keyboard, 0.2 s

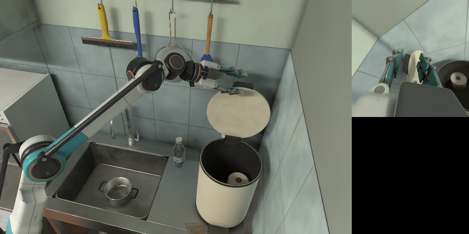R 222 494 767, 93 35 15, -16 72 -68, 48. Camera 1130, 0 65 76, 100 0 0

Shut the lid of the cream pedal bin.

> d16 f11 w6
